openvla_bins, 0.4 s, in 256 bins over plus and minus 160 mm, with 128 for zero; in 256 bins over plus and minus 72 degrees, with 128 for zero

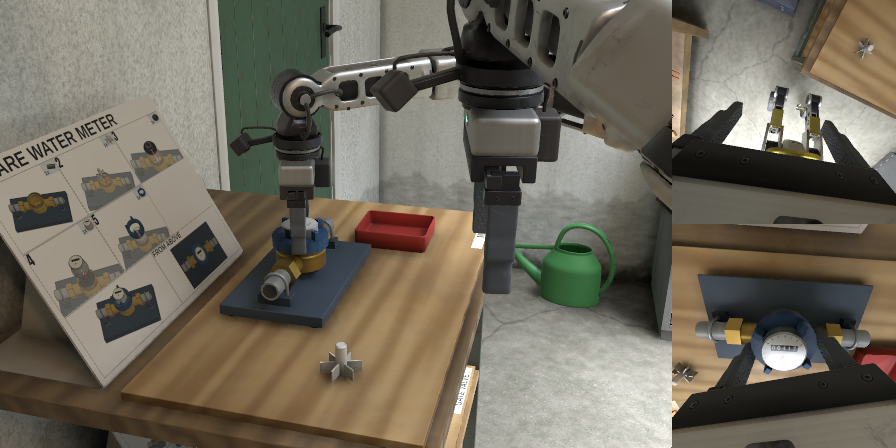R -52 15 1138, 1 93 36, 1 -36 93, 81. L 127 18 637, 1 93 37, 10 -37 92, 110. Base. Camera 526, -1 -93 -37

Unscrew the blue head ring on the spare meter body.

127 128 128 127 128 128 227 128 128 128 128 128 128 255 128 128 128
